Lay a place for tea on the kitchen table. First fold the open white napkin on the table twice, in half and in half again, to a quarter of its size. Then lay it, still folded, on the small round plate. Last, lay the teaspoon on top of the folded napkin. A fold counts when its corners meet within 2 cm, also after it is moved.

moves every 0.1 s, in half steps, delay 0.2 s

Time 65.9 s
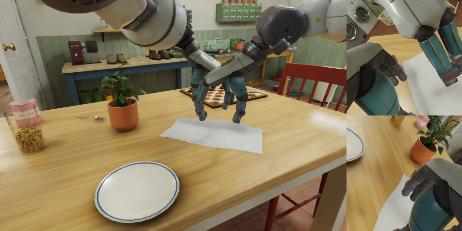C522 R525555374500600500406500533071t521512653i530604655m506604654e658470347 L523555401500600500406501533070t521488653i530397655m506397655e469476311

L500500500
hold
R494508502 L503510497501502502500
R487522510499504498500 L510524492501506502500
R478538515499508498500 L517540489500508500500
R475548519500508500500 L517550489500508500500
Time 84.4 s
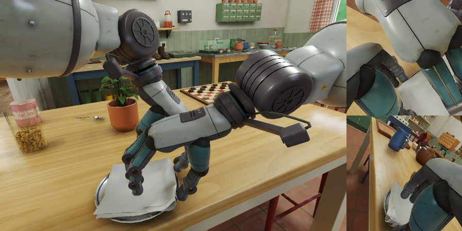C522 R487564316469595500405469498060t521517653i530597655m506598655e639498339 L485565338469595499405469498061t521483653i530402654m506401655e408478259

R541474501 L539474501e507492523
R541456501499502498500 L539458501
R533438502499506492500 L520438501501496491500
R523430499500510483500 L493426499501492482500
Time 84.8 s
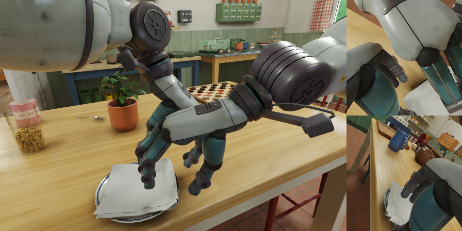C522 R494560316469595500405469498060t521518654i530598655m506598655e645494339 L492561338469595499405469498061t521483653i530402654m506401655e409478262

R512436497499512477500 L469434497504488477500
R508446499498514473500 L458448497502486473500
R509456501497514471500 L454458499502486473500
R509462501498514473500 L458462502503486475500
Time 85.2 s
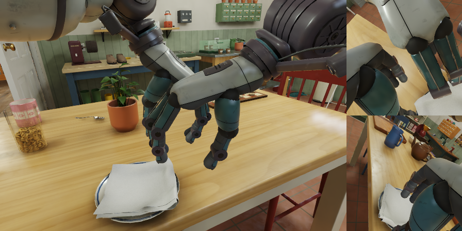C522 R500547316481598501402481505060t521518654i530598655m506598655e647488342 L490547338481598499402481491061t521483653i530402654m506401655e404473258

R504470500498512479500 L468470500503490480500
R503478501498508486500 L478480498500492485500
R502490499499504492500 L487490499
hold
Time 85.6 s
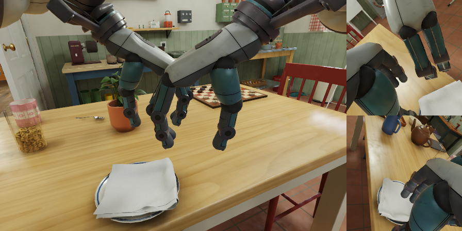C522 R502539316497600500401497515060t521518654i530598655m506598655e640485348 L484540338498600500402498483061t521483653i530402654m506401655e398472246

hold
hold
hold
hold
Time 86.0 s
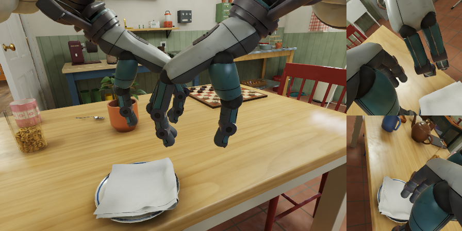C522 R502538316500600500401500516060t521518654i530598655m506598655e638485349 L483539338500600500402500481061t521483653i530402654m506401655e397472243

Li500499500m500501499
Lt500507501i498491502m500514494
Lt500517501i495482501m501532476
Lt500525500i493474499m502540454
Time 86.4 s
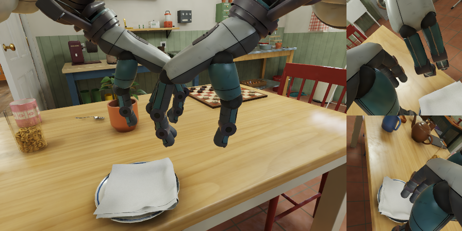C522 R502538316500600500401500516060t521518654i530598655m506598655e638485349 L483539338500600500402500481062t521484653i529399655m506405653e397472243

Lt501519499i494482498m502529449
Lt500515497i496487497m502513463
hold
hold
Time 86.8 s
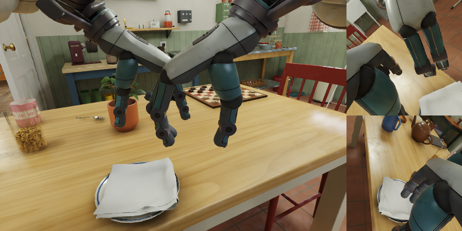C522 R502538316500600500401500516060t521518654i530598655m506598655e638485349 L482539338500600500402500481079t522509653i522374654m508445599e397472243

Lm500500498
hold
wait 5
R506496509500502500500 L483496507502496499500t500491502i500503501e493490494
R511494517500504500500 L464492512502492499500t500487502i500506502e490484487
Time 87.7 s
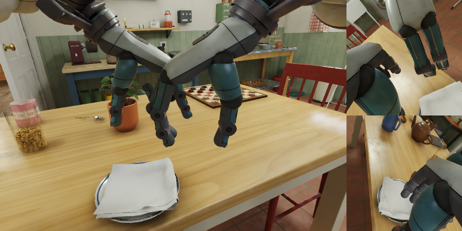C522 R502539316500600500401500516060t521518654i530598655m506598655e638485349 L483539338500600500402500481085t521513652i521371653m509446593e397472243

R517492526500506500500 L442486517500488500500t500485502i500509502
R521492530500508500500 L431484521500484500500t500487500i500511501
R526490539500510500500 L422482525500482500500t500490500i500511500
R529488545502510499500 L416482527500482500500t500491499i500510499
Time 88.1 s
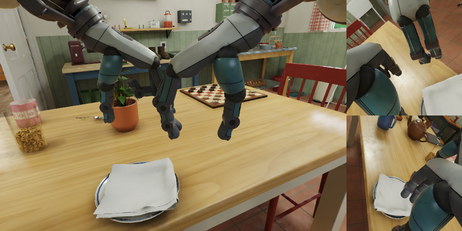C522 R506537321500600500402500520060t521518654i530598655m506598655e642482349 L472536341500600500404500473064t521498654i521381655m509446593e395468240

R530486548502510499500 L416480527500480500500t500492497i500509499
R532488547499512498500 L416482527500480500500t501490491i500510497e487478484
R532488547499512498500 L418482533500480500500t502489484i500510492
R532486547500512500500 L421482538500478500500t503491483i502510487
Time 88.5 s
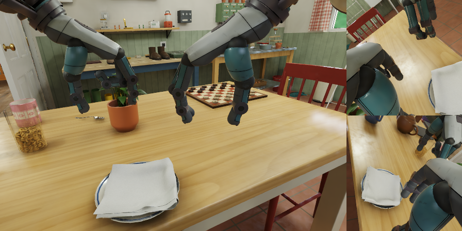C522 R511534330500600501404500527060t521518654i530598655m506598655e648478348 L456533346500600500408500461048t521488652i522392654m509446593e393466236

R532486547500512500500 L424484548501476502500t502493488i503509484
R532488547500512500500 L431488554501474502500t501493495i503509489
R532490547500514500500 L438492561501472502500t500492498i502509494e504492526
R533492549500514500500 L441492569501472502500i501510498e507492534
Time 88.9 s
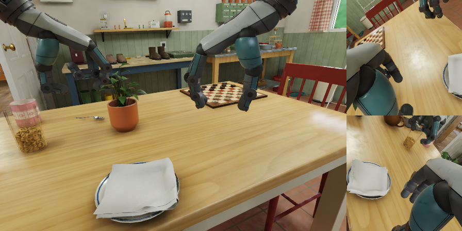C522 R518532340500600500407500536060t521518654i530598655m506598655e656472347 L439529356501600500416500446029t525476634i524406638m509446593e392463236

R532492547500514500500 L447492573501472502500t500494500i501506500e510494541
R534494547502516499500 L450494574500472500500t500496500i501505500e513496542
R534494547502516499500 L451494576503472501500t500499500i500502500e514496546
R533494549500516500500 L448492575503472501500t500499500
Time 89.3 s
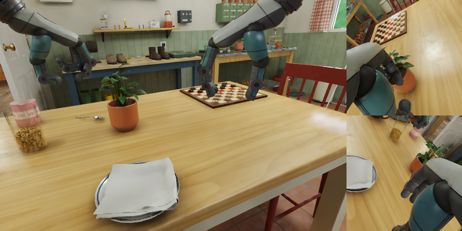C522 R526530351501600500412500547060t521518654i530598655m506598655e665467344 L425528372501600499431500428016t524467633i526417635m509446593e394462246

R533494549500516500500 L450496574501472502500
R534496547500518500500 L453498577501472502500t500500499i500503499m500500499
R535494549500518500500 L459504581503474503500t499500500i500501500m499500500
R535494549500518500500 L466512581503478503500t500499500i500501500m499500500e534496568
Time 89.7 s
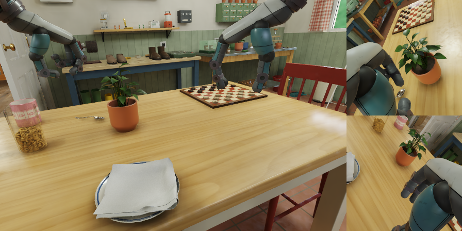C522 R533529360500600500417500556060t521518654i530598655m506598655e669464342 L416527386501600499445500417014t524466633i526418635m509446593e398461254

R534496547502516499500 L475522583501482502500i500499500m500500501e542498578
R534496547502516499500 L483526587501486502500i500499500e553502584
R533498545500516500500 L494542582501488502500
R529494546500516500500 L497540583501492504500
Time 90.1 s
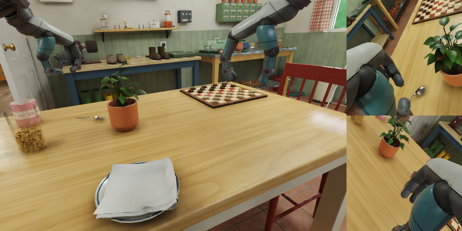C522 R541528372501600500426500567060t521518654i530598655m506598655e674460339 L408531406501600499459500409013t524466633i526419635m508446593e409461274

R526494539500514500500 L499536578501494504500
R523498530500512500500 L502536570501494504500
R518498523500508500500 L502530553501494504500
R511498517502506499500 L503522540
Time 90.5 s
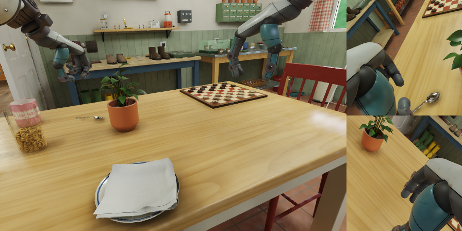C522 R546527379500600500433501574060t521518654i530598655m506598655e676458338 L407538420501600500464500407013t524465633i526418635m508446593e422462289

R506498509 L503512523
L504506509e534488525
R500500500500500500500 Le509496507
Le503498503
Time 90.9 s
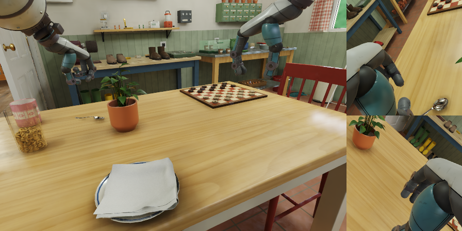C522 R549526383501600500436500577060t521518654i530598655m506598655e677457337 L408541427501600500466500406013t524465633i526418635m508446593e441459305

R500500500
hold
hold
hold
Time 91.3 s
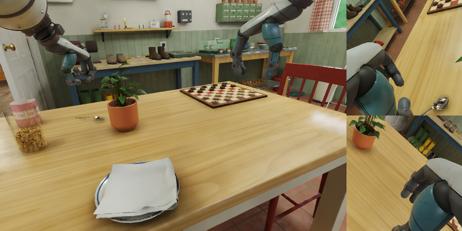C522 R549526383501600500436500577060t521518654i530598655m506598655e678457337 L408542427500600500465500406013t524465633i526418635m508446593e442458306

R499504498 L502508499e500506500
R501524497497500499500e501520502 L505534496497500499500e477542486
R502546495e501548502 L506562493497500497500e448590467
R502562495497500499500e503570501 L500576496e442620463
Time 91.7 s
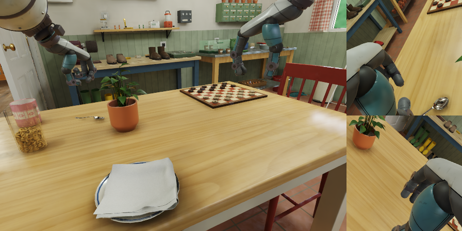C522 R549528382501600500436501577060t521518654i530598655m506598655e677458337 L408544427500600500465500406013t524465633i526418635m508446593e440461305

R500556500e503572501 L493558503500500500500e453614469
R500540504e503562501 L493532505e465596477
R500534500e501558504 L500528500e473590481
R501530502e501556504 L499522503503500501500e479586485
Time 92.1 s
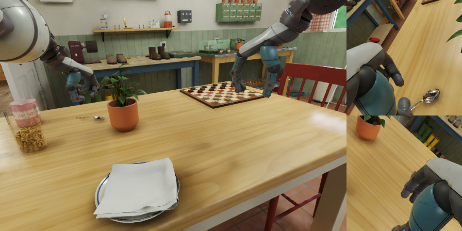C522 R549541381501600498436502576060t521518654i530598655m506598655e678473337 L408559426501600498466499406013t524465633i526418635m508446593e431485299

R497526503503500501500e503558501 L499518507e487582490
R496516506e503552501 L497508508503500501500e491574493
R498502505503500501500e500532500 L496492506e499544498
R499492503 L499486503e505512502
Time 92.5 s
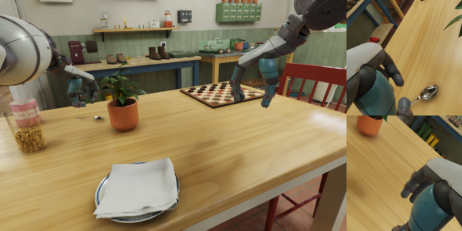C522 R549547382501600499436501577060t521518654i530598655m506598655e679485338 L408563427500600500466500406013t524465633i526418635m508446593e427503297

hold
R501506497 L503508497500500500500
hold
L500508500
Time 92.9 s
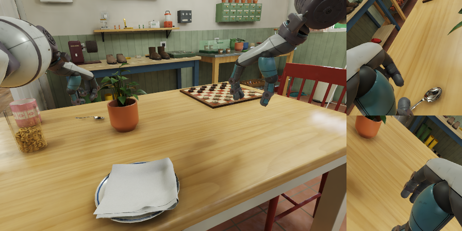C522 R549545382500600500436500577060t521518654i530598655m506598655e679486338 L408560427500600501466501406013t524465633i526418635m508446593e428505297

L501518497
L502534495
L502550495
L500556496498500501500
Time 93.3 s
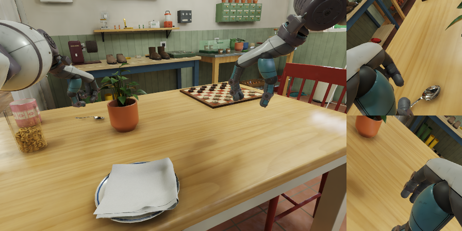C522 R548546383500600500436500577060t521518654i530598655m506598655e679486338 L408563427500600501466501406013t524465633i526418635m508446593e428505297

L501548497
L500536500
L500526500
L500518500
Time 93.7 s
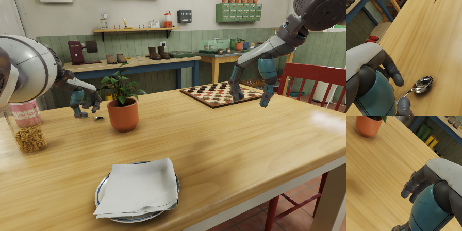C522 R548546383500600500436500577060t521518654i530598655m506598655e679486338 L408573426500600500466500406013t524465633i526418635m508446593e431507297

L500512500
L500510500
L500510500
L500508500
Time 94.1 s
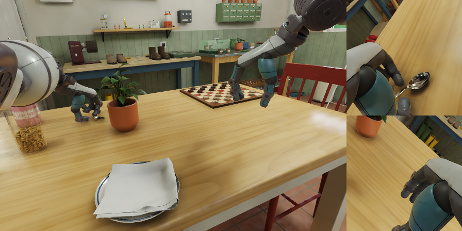C522 R548546383500600500436500577060t521518654i530598655m506598655e679486338 L408577426500600500466500406013t524465633i526418635m508446593e432507299

L502506499
L502508499
L500506500
Li500499501
hold
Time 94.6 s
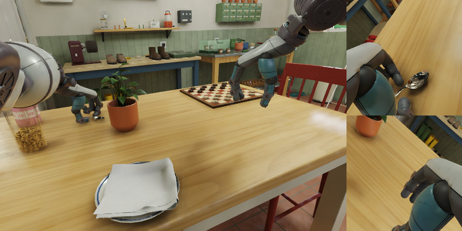C522 R549546382500600500436500577060t521518654i530598655m506598655e679486338 L408578426500600500466500406013t524465633i526419634m508446593e433507299

hold
L499504498t500497500i500502501
Lt500495500i500504501
hold
Li500504501
R500500500 Li501504501
L499504498t500499500i501504500
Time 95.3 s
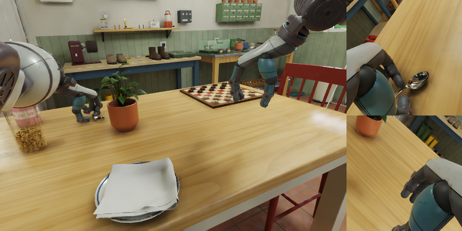C522 R549546383500600500436500577060t521518654i530598655m506598655e679486338 L408578426500600500466500406007t524461633i526422635m509446593e433508299

Lt500498500i501505500
Lt500497500i500505500
Lt500496500
Lt500496500i500504501
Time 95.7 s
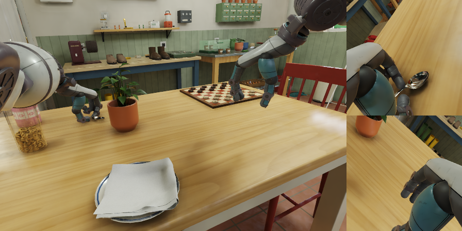C522 R549546382500600500436500577060t521518654i530598655m506598655e679486338 L408578426500600500466500406001t524459633i527428635m509446593e433508299

Lt500496500i501504501
Lt500496500i501504501
Lt500500499i499500500
Lt500498498i500501498m500500498
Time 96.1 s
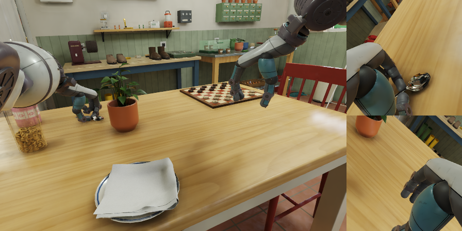C522 R549546382500600500436500577060t521518654i530598655m506598655e679486338 L408578426500600500466500406000t524455634i528432635m509446593e433508299

Li500502498m500501496
Lt501497498
Li500502500m500500496
Lm500500496
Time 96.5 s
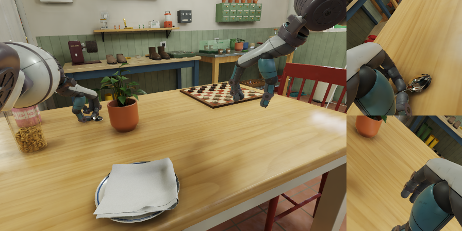C522 R549546383500600500436500577060t521518654i530598655m506598655e679486338 L408578426500600500466500406000t524455633i528433634m509446591e433508299

Lt500498500m500500496
Lm500500496
Lt500498500m500500496
L500498500
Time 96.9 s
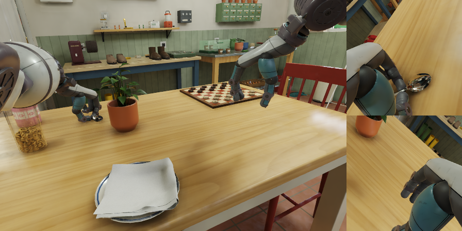C522 R549546382500600500436500577060t521518654i530598655m506598655e679486338 L408578426500600500466500406000t524454632i528433634m509446586e433508299

L500492500t500497499i500502500m500499497
L500482500
L500474500i500502499
L500468500t501498499i501503499
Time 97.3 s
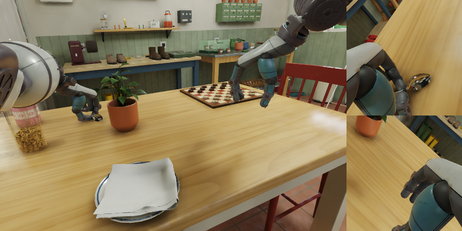C522 R548546383500600500436500577060t521518654i530598655m506598655e679486338 L408577426500600500466500406000t524453633i528434635m509446582e432508298

L500462500
L500460500
L500464500i500502499
L500476500
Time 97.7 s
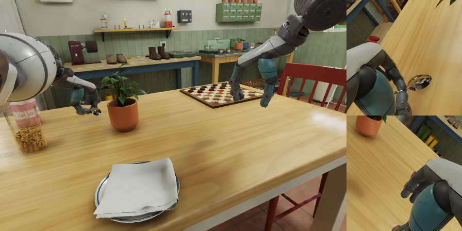C522 R549546383500600500436500577060t521518654i530598655m506598655e679486338 L408569426499600500466500406000t524453632i528435635m509445581e430507297

L500488500
L500498500499500498500
hold
hold
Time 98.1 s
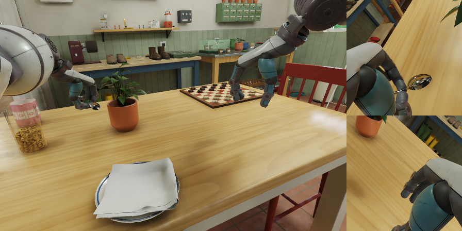C522 R549546383500600500436500577060t521518654i530598655m506598655e679486338 L408565426500600500466500406000t524453632i528435635m509445581e429507296

L497478499
L494450496
L491422493
L489408489
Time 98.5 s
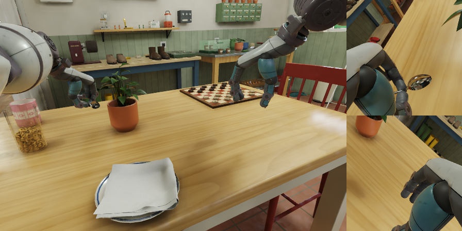C522 R548546383500600500436500577060t521518654i530598655m506598655e679486338 L407560426500600500466500406000t524453632i528435635m509445581e427506296

L489398483
L491402473
L491414452500502500500e458494459
L496428431e452506440
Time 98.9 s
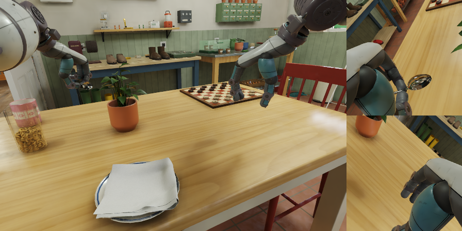C522 R549546383500600500436500577060t521518654i530598655m506598655e679486338 L405542423500600500466500406000t524453632i528435635m509445581e423503294

L500452409499504498500
L507470400
L515484397499504496500
L524492398497506497500
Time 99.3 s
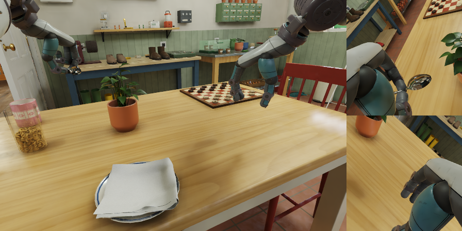C522 R549546382500600500436500577060t521518654i530598655m506598655e679486338 L405528405499600501464501407000t524453632i528435635m509445581e411506276

L534502398497508499500
L543506403497508499500
L551512406497508497500
L554514409499508496500
